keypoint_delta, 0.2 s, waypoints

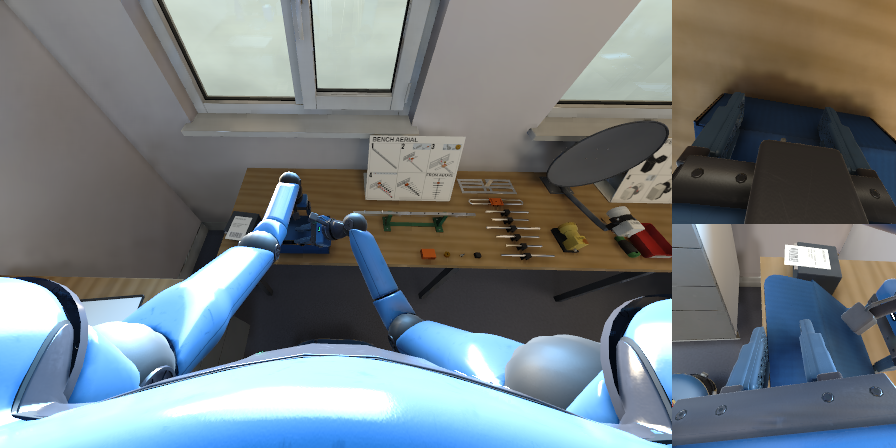R -129 684 403, -83 54 16, 1 -26 96, 34. L -163 801 585, 0 99 11, 100 0 -1, 80. Base. Camera 874, 0 83 55, 100 0 0

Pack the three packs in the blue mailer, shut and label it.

R500514493500498530500485516 L500502499505501497496501498 B500500500
